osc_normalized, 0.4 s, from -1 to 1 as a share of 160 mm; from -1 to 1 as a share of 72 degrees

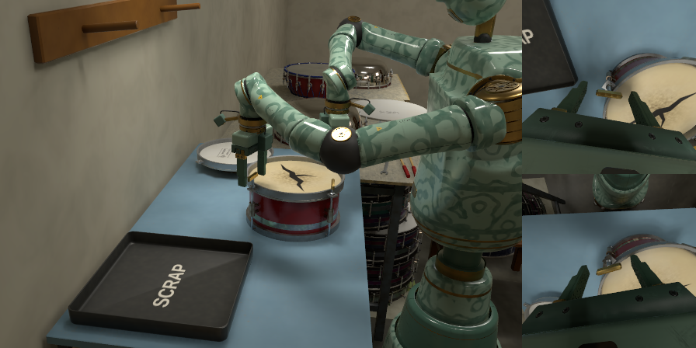R 357 -99 159, -1 -1 -100, -18 98 -1, 75. L 557 98 160, 0 -1 -100, -41 -91 1, 75. Base. Camera 388 1234 649, 12 -91 -39, -99 -14 2

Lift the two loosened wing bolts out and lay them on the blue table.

[-0.002, -0.001, 0.003, -0.013, -0.008, -0.610, 0.37, 0.000, 0.004, 0.000, -0.003, -0.006, -0.605, 0.37, 0.000, 0.000, 0.000]
